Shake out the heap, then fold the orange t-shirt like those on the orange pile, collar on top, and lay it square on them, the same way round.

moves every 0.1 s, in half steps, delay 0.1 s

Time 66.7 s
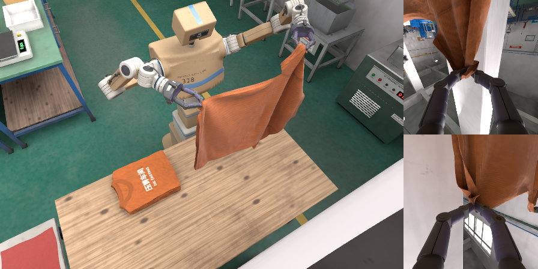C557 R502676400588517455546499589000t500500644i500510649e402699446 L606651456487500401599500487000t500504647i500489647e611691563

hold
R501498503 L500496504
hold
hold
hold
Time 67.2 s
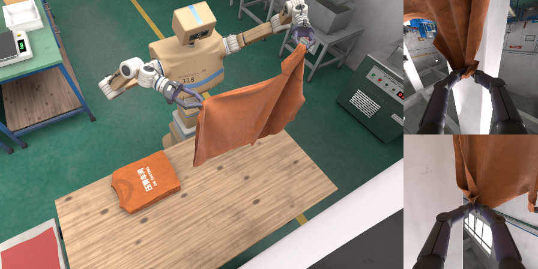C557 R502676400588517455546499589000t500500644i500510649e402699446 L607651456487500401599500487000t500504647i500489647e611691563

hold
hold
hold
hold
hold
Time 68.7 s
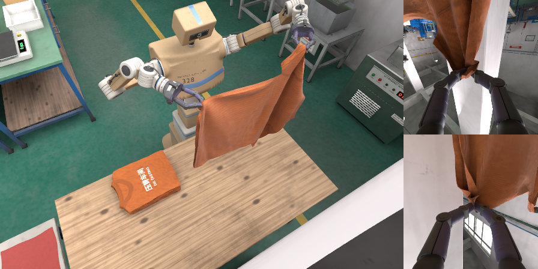C557 R502676400588517455546499589000t500500644i500510649e402699446 L607651456487500401599500487000t500504647i500489647e611691563

hold
hold
hold
hold
hold
hold
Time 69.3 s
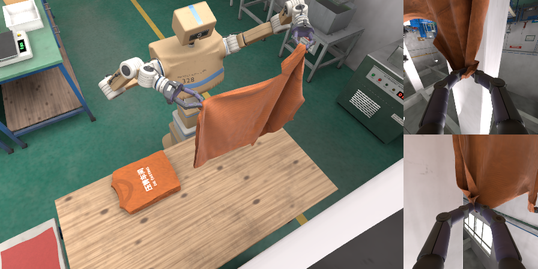C557 R502676400588517455546499589000t500500644i500510649e402699446 L607651456487500401599500487000t500504647i500489647e611691563

hold
hold
hold
hold
hold
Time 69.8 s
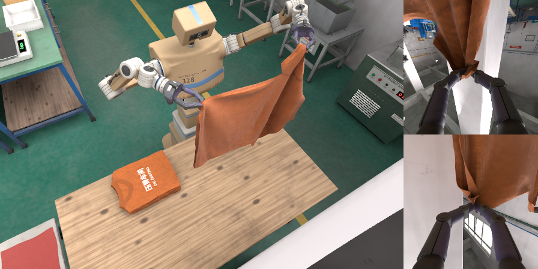C557 R502676400588517455546499589000t500500644i500510649e402699446 L607651456487500401599500487000t500504647i500489647e611691563

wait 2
B504503500
B512508500
B522515500
R508500498499500502500 B529520500
B532521500
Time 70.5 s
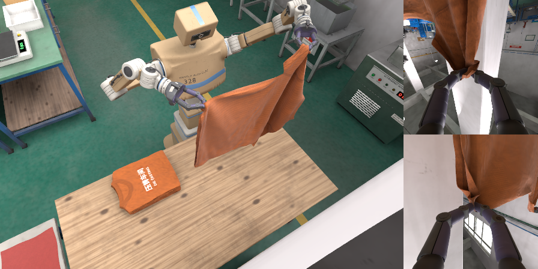C557 R506675398588517455546499589000t500500644i500510649e408699443 L610650453487500401599500487000t500504647i500489647e617691560

B530520500
B524516501
B514510501
hold
hold
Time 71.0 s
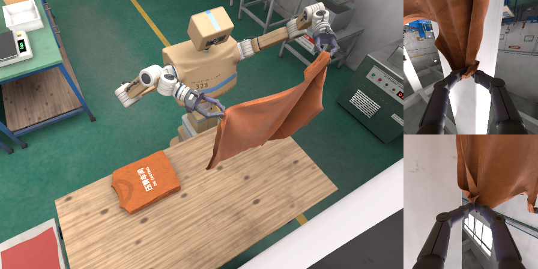C557 R523676390588518455546500589000t500500644i500510649e422699436 L628651445488500401599501488000t500504647i500489647e631691554

hold
hold
hold
hold
hold
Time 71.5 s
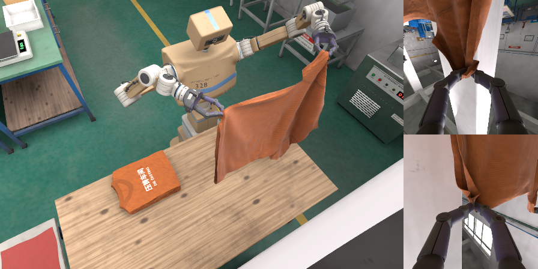C557 R522676390588517455546500589000t500500644i500510649e422699436 L626651445488500401599501488000t500504647i500489647e631691553

hold
L495496504
hold
hold
hold
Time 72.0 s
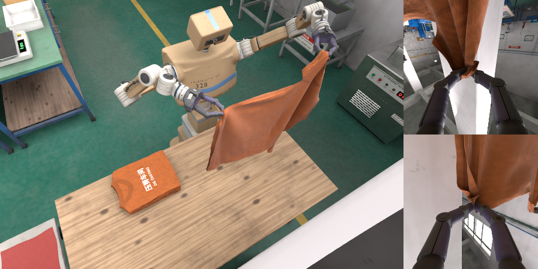C557 R522676390588517455546500589000t500500644i500510649e422699436 L626651446488500401599500488000t500504647i500489647e631691553

hold
R501488498498502496500 L500500496498498499500
R503478490496504495500 L507504485497496501500
R506468483494508491500 L512510472497492501500
R509460477493510489500 L516512463496490500500
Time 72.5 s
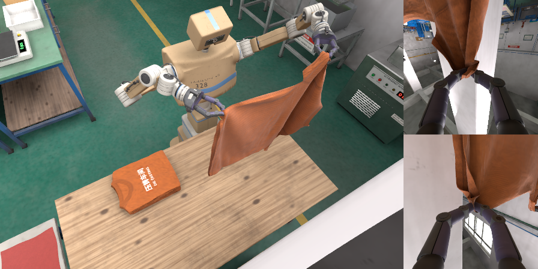C557 R522674389587515454547500588000t500500644i500510649e423699435 L627651444489499401599500489000t500504647i500489647e631692552

R510456476491510488500 L515514460494490499500
R510454476491510488500 L515514460494490499500
R510454476491510488500 L516512463496490500500
R510454476489510487500 L516512463495490501500
R508454475489510487500 L515514460495490501500
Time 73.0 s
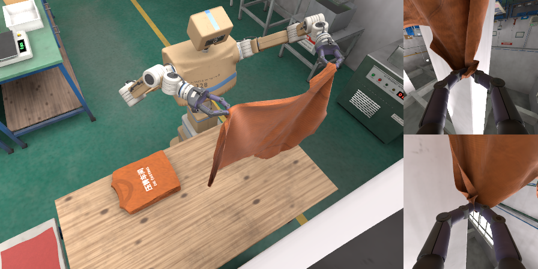C557 R526663381584503446554501584000t500500644i500510649e429697435 L632655433498495400600500498000t500504647i500489647e631694546

R510456476491510488500 L514514462494490499500
R510456476491512488500 L514512462494490499500
R510456476491512488500 L517514461496488500500
R510454476491510488500 L517514461496488500500
R510454476489510487500 L515514460494490499500
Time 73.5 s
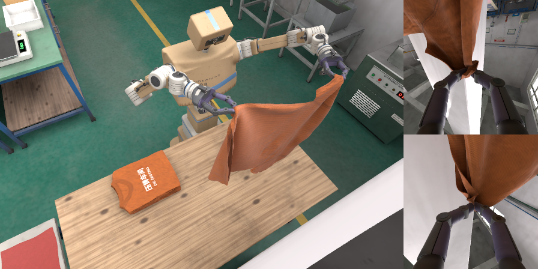C557 R529651374578489438562502578000t500501643i500510649e436694434 L637660421507491401600500507000t500504647i500489647e630697538

R510454476490510485500 L515514460493490500500
R510458476492510486500 L515512464495490501500
R509464482492508490500 L512510472496492500500
R505472489494506491500 L507506481497494498500
R499482497496504495500 L501502491498496499500
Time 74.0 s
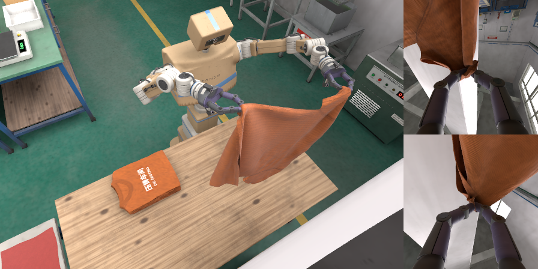C557 R532640366571477434568501573000t500501643i500510649e445692435 L642664411515487402599500515000t500504647i500489647e628699529

L500498500
R497496505
hold
Ri500449457
hold
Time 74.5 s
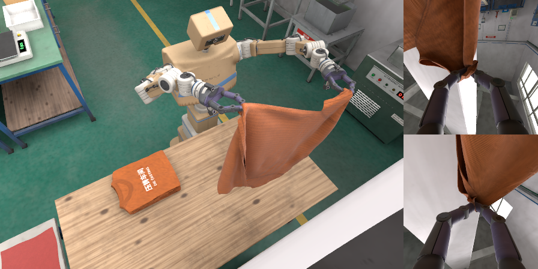C557 R532638365569474433570500572000t500501643i500510649e446692435 L642664409517486402599500517000t500504647i500489647e627700528

hold
hold
hold
hold
hold
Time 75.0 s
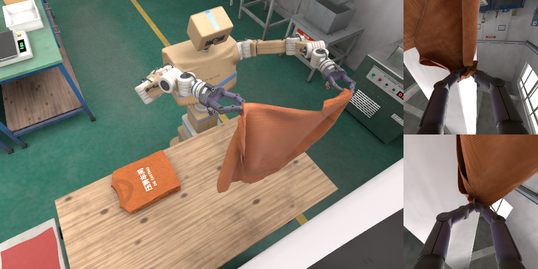C557 R532638365569474433570500572000t500501643i500510649e446692435 L642664409517486402599500517000t500504647i500489647e627700528

hold
hold
hold
hold
hold
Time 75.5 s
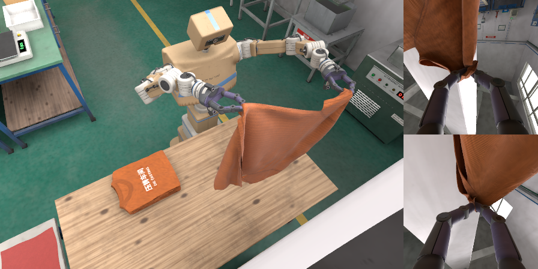C557 R532638365569474433570500572000t500501643i500510649e446692435 L642664409517486402599500517000t500504647i500489647e627700528

hold
hold
hold
hold
hold
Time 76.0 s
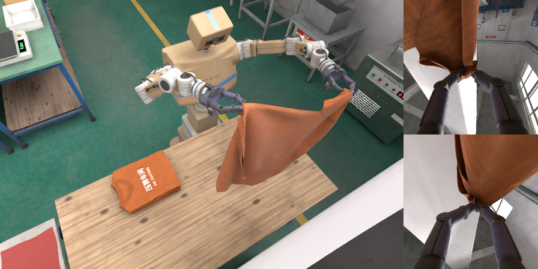C557 R532638365569474433570500572000t500501643i500510649e446692435 L642664409517486402599500517000t500504647i500489647e627700528

hold
hold
hold
hold
hold
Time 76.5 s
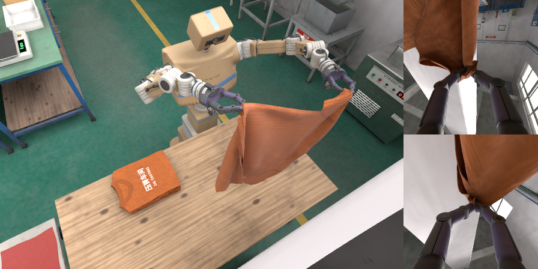C557 R532638365569474433570500572000t500501643i500510649e446692435 L642664409517486402599500517000t500504647i500489647e627700528

hold
hold
hold
hold
R500498504
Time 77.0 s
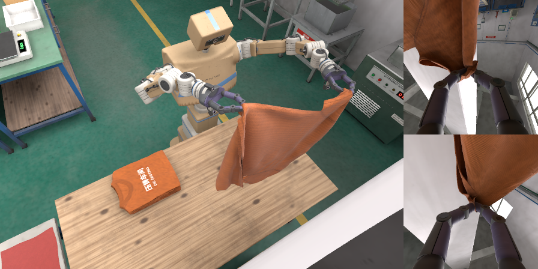C557 R532638365569474433570500572000t500501643i500510649e446692435 L642664409517486402599500517000t500504647i500489647e627700528

R505504503 L504498505500498500500
R511510505 L510500506
R522518506502498501500 L521504508500496500500
R529524506 L527506509502496501500
R534528506502498501500 L530508509502496501500
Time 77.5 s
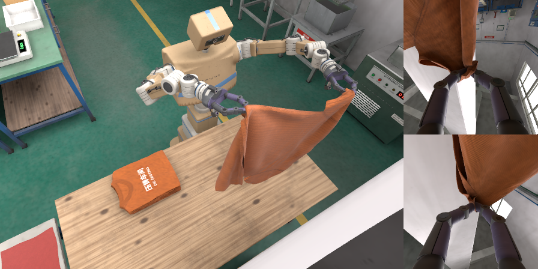C557 R536641365570475433569500572000t500501643i500510649e447693434 L646665410519487403598500519000t500504647i500489647e627700528

R531528507502498501500 L529506510500494500500e500500500
R529528506502498501500 L529506510500494500500
R529526506502498501500e518506497 L526504511502496501500
R529528506502498501500 L525506508502496501500
R531528507502498501500 L527506509502494501500
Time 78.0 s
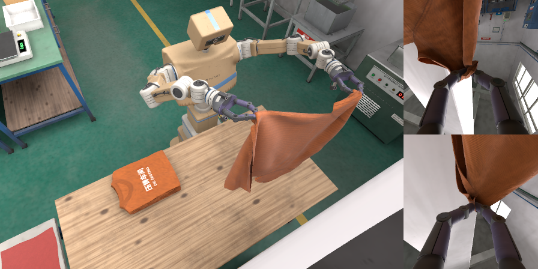C557 R545650366571477434568500573000t500501643i500510649e451696432 L654668411523488403597500523000t500504647i500489647e628700529

R531528507502498501500 L527508509501494498500
R529526506502498501500 L529508510501494498500
R529528506502498501500 L529508510502496501500
R529528506502498501500 L527506509502496501500
R529526506501498503500 L527506509500494500500
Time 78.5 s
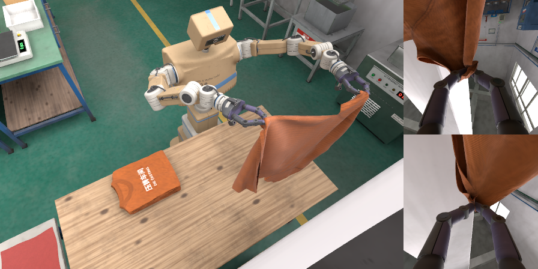C557 R554658367573479435567499575000t500501643i500510649e455699431 L663671413527489404596500527000t500504647i500489647e629702530

R529526506501498503500 L525506508500494500500
R529528506502498501500 L525504508502496501500
R527528505502498501500 L525504508502496501500
R527528505502498501500 L525504508500494500500
R527526505502498501500 L524506510500494500500
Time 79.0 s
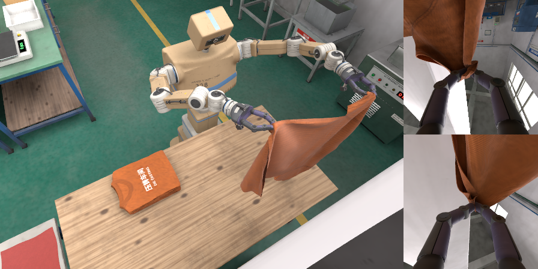C557 R563666368574481436565500576000t500501643i500510649e461702431 L671673414531491405595501531000t500504647i500489647e629702529

R522520506 L518504509
R514514504 L514502508500498500500
R505506503 L502500504501498498500
R498500503
L493496503
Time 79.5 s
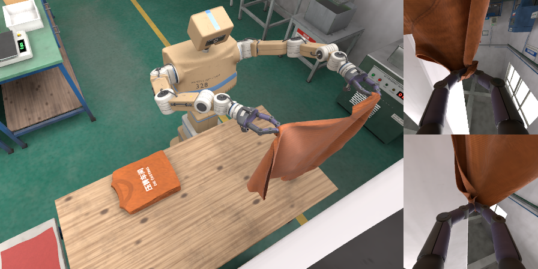C557 R568671368575482436565500576000t500501643i500510649e465704431 L676674415534491406594500534000t500504647i500489647e629703529

hold
hold
hold
R495498501 L493498503
L492498502
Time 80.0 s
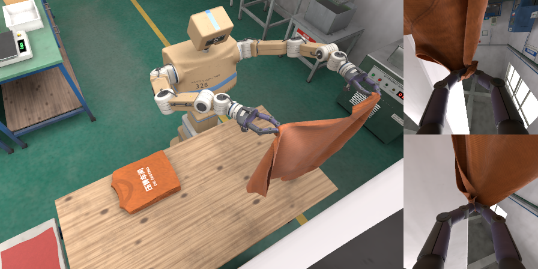C557 R568671368575482436565500576000t500501643i500510649e465704431 L676674416534491406594500534000t500504647i500489647e629703528

hold
R493496503
hold
hold
hold
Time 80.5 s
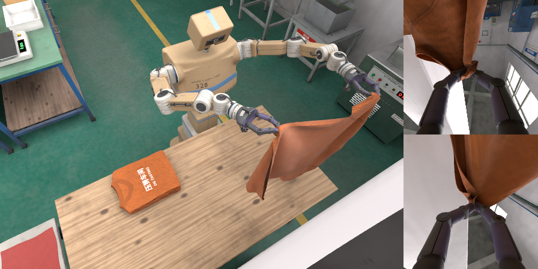C557 R568670368575482436565500576000t500501643i500510649e465704431 L675674415534491406594500534000t500504647i500489647e629703529

E500502
E502519
E505543
E508561
E508560
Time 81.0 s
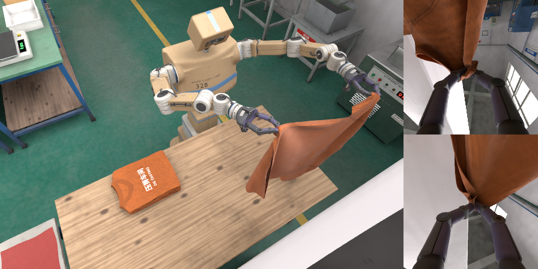C557 R568670368575482436565500576000t500501643i500510649e465704431 L676674415534491406594500534000t500504647i500489647e629703529

E505541
hold
hold
hold
hold
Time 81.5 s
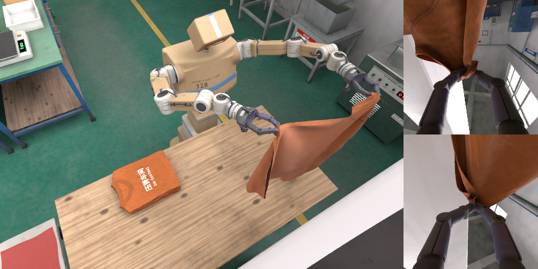C557 R568670368575482436565500576000t500501643i500510649e465704431 L676674415534491406594500534000t500504647i500489647e629703529

hold
hold
R493506507502498501500 L491504511502502501500
R488514514502498504500 L486512517
R483522522504498505500 L484522525502504501500
R481528526504498505500 L479528529502506501500
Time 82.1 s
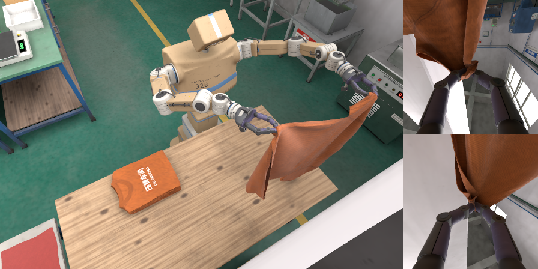C557 R567673370576484437564500577000t500501643i500510649e463705430 L674677417533492406594500533000t500504647i500489647e631704531

R478534526506498506500 L476532532504506501500
R476534525506496506500 L475532531504506501500
R475534527506496506500e470506495 L473532530504506501500
R475534524506496506500 L474530529504506501500e513512532
R473536523505496508500 L474528529504508501500
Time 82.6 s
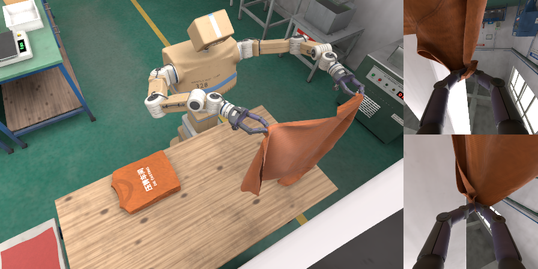C557 R562683377578491438563500578000t500501643i500510649e454707428 L669686425528496404596500528000t500504647i500489647e638710543

R473536523506496509500 L473524527504508501500
R474536521506498509500 L474522526506508502500
R475536520505498508500 L475518524505506503500
R474536519506496506500 L473514523503506502500
R472536517506496506500 L470512521503506499500
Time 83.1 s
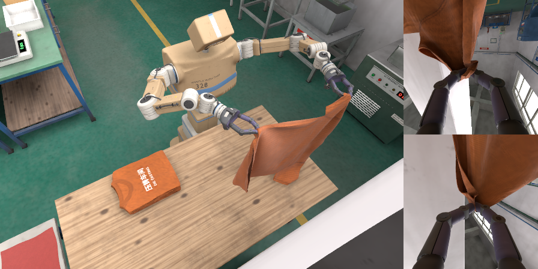C557 R556693382580500439561500580000t500501643i500510649e446710426 L663693432523500403597501523000t500504647i500489647e641712552

R470534516504498505500 L468510520503506499500
R468534513502498504500 L467510517503506499500
R466534511502498504500 L464510515503506499500
R465532510504498505500 L462510514503506499500
R464532508504498505500 L462508511503506499500
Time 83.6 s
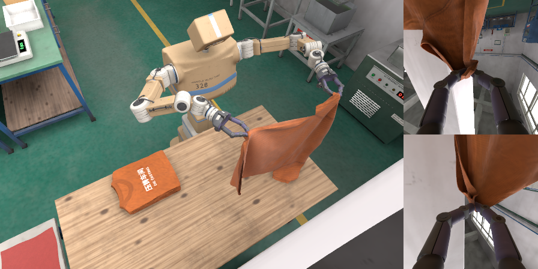C557 R548704386581505441559500581000t500501643i500510649e437714426 L654697436518502402598500518000t500504647i500489647e642715558

R461532505504498505500 L460508510503506502500
R462530504502498504500e462510506 L458506509503506502500
R462530504502498504500e461510508 L460504507503506499500
R460530503502498504500e464514508 L458504506503506499500
R460528500504498505500e463518509 L459504504503506499500
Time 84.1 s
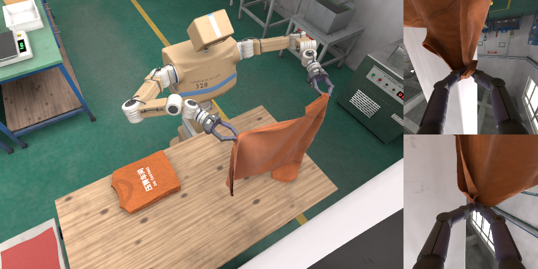C557 R538713387581510442558500582000t500501643i500510649e427717427 L644700438513505401599500513000t500504647i500489647e642715560

R460528500 L457502503
R458526499502498504500 L457502500502504501500
R459526497502498504500 L457500500502506501500
R459526497502498504500 L457498500503506499500
R458524494502498504500 L455500499503506499500
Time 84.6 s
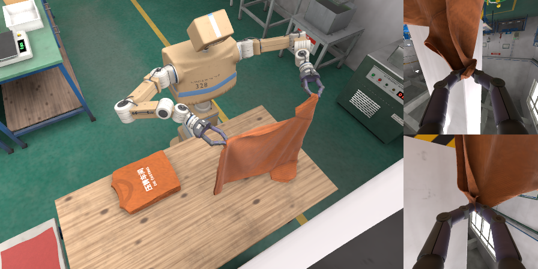C557 R528721386582514444557500582000t500501643i500510649e416722430 L633701438508507401600500508000t500504647i500489647e642714559

R458522494504498505500 L456500498e495486485
R467518495 L464498496502504501500
R478512497 L475496498
R488506500 L487496501
R494500501
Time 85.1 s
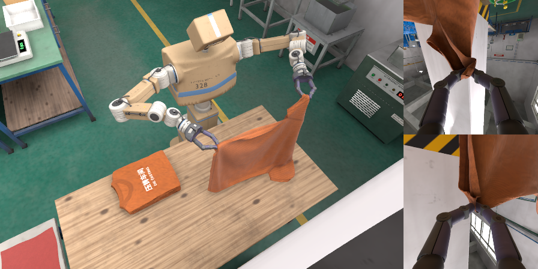C557 R519727384582517445556500583000t500501643i500510649e408725434 L624702437505509401600501505000t500504647i500489647e641712557

hold
hold
hold
hold
R501496503 L501498503
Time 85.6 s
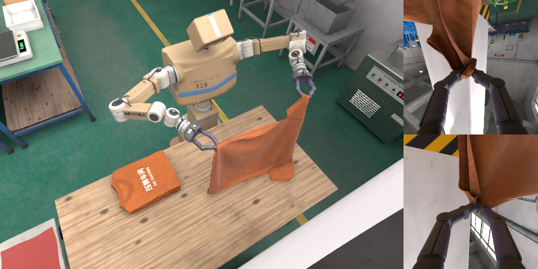C557 R519727384582517445556500583000t500502643i500510649e408726435 L624702437505509401600501505000t500504647i500489647e641711557

R502496504 L503496502
hold
hold
hold
R499498502
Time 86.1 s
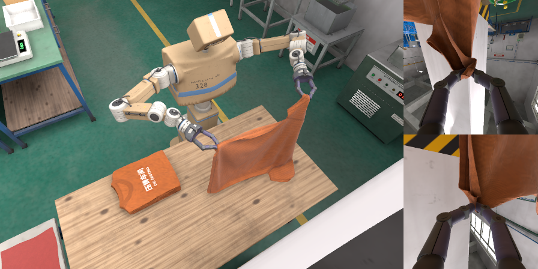C557 R519727384582517445556500583000t500502643i500511650e408725435 L625702437505509401600501505000t500504647i500489647e641711557

L498498503
hold
hold
hold
hold
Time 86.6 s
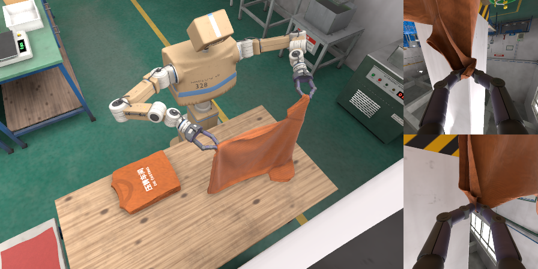C557 R519727384582517445556500583000t500502643i500511650e408726435 L625702437505509401600501505000t500504647i500489647e641712557

hold
hold
hold
hold
hold
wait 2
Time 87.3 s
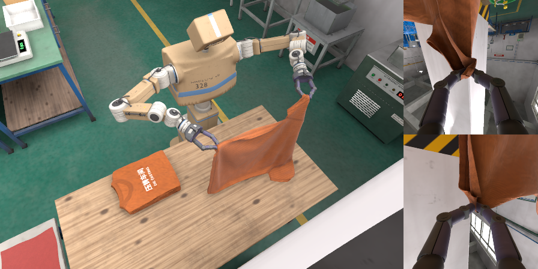C557 R519727384582517445556500583000t500502643i500511650e408726435 L625702437505509401600501505000t500504647i500489647e641712557

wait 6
R508494495 L503500502
R516492487 L508506503500498500500
R529490478 L516512505500494500500
R537488472499502497500 L520514506498492499500
R540484471498502496500 L523514508498494499500
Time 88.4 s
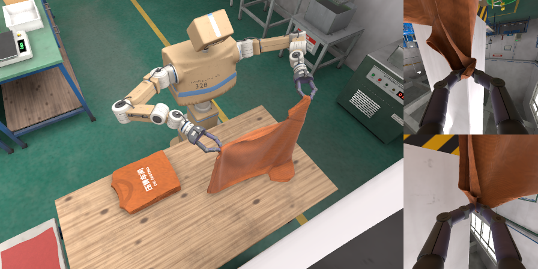C557 R524726380582517445556500583000t500502643i500511650e412725432 L627704437508509401600500508000t500504647i500489647e641712557

R542482472 L522514510500494500500
R541480477498500496500 L523510513500492500500
R542478480 L523508513500492500500
R544476481498502496500e550488485 L525506514500492500500
R544476483e551484488 L523504515500492500500
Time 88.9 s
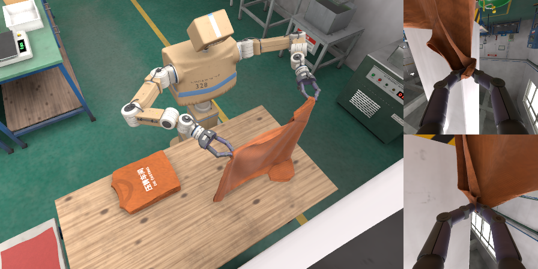C557 R536721372582514445556499583000t500502643i500511650e424724427 L634708439514509401599500514000t500504647i500489647e642715560

R543474490496500495500 L524500518501492498500
R542472494496500495500 L525498521501490498500
R543466497496500495500 L525496521500490500500
R542466498496502495500 L524496523500492500500
R542466498496502495500 L524496525498492499500
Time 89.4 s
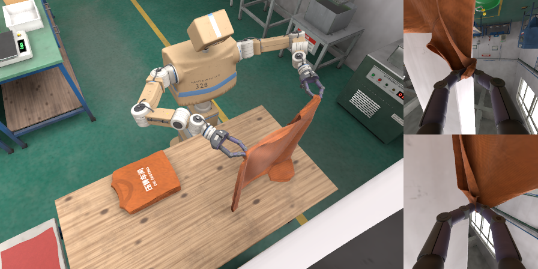C557 R548714369582510444556500583000t500502643i500511650e436721425 L642709444522509403597500522000t500504647i500489647e642717564

R542466501496500495500 L521496526498492499500
R543464504496500495500 L521496526500492500500
R540466505497500493500 L521496526500492500500
R539468506 L521498526500492500500
R542468508498500496500 L521498526500492500500
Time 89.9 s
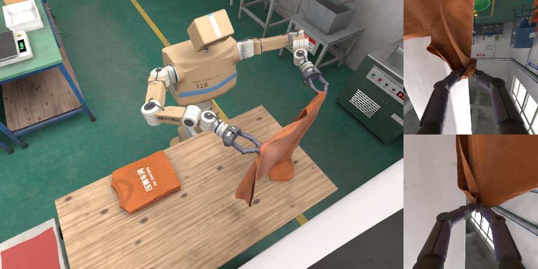C557 R561706369583505444556500583000t500502643i500511650e448718424 L649709450529509405596500529000t500504647i500489647e642718569

R542468508496502495500 L520498528500492500500
R542468508496502495500 L519498529500494500500
R541470510498500496500 L516500530500494500500
R543470511499500494500 L514500530500494500500
R540470512497500493500 L515500531500494500500
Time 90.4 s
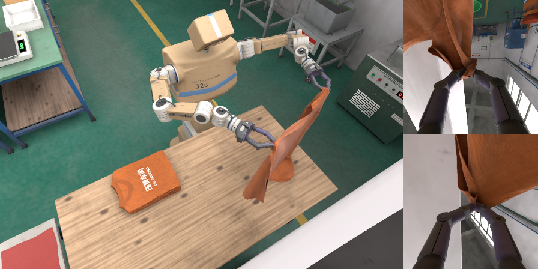C557 R573698371583501444556500583000t500502643i500511650e461714427 L655709458535509407594500535000t500504647i500489647e642721575

R540472512 L514502530500496500500
R531478511498500496500 L510502525500496500500
R521482511 L507500519
L501498510
R499494504
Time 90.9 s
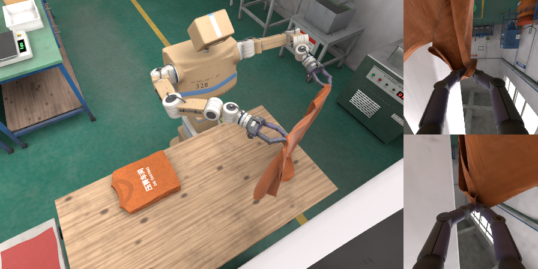C557 R583693374583497444556500583000t500502643i500511650e472712430 L659711464538509408592500538000t500504647i500489647e641723580

hold
hold
hold
hold
R494498501 L494496501
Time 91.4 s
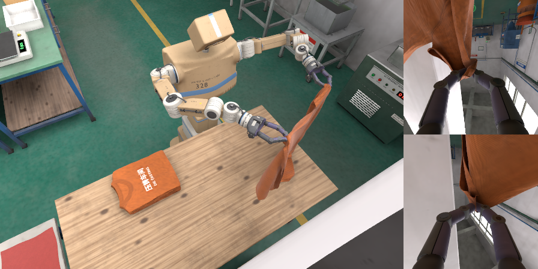C557 R583693374583497444556500583000t500502643i500511650e473712431 L659711464538509408592500538000t500504647i500489647e641723581

R492496502
hold
L494494501
R494498501
hold
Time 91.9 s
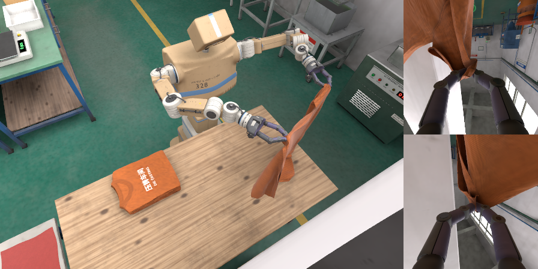C557 R583693374583497444556500583000t500502643i500511650e473712431 L659711464538509408592500538000t500504647i500489647e641723581

hold
hold
hold
hold
hold
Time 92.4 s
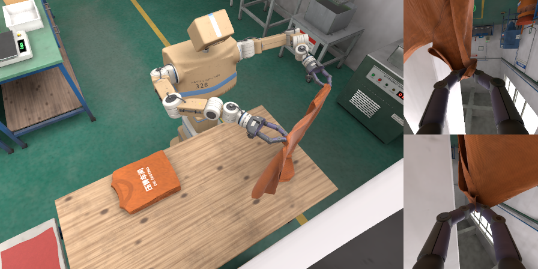C557 R582693373583497444556500583000t500502643i500511650e473712431 L659710464538509408592500538000t500504647i500489647e641723580

hold
hold
hold
hold
hold
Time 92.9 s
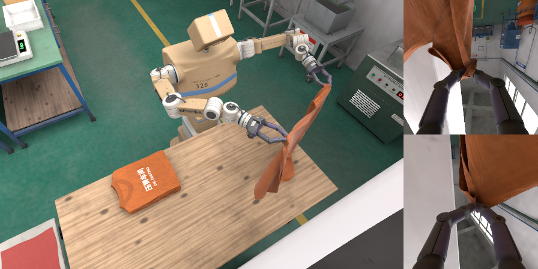C557 R582693373583497444556500583000t500502643i500511650e473712431 L659710464538509408592500538000t500504647i500489647e641723580

hold
hold
hold
hold
hold
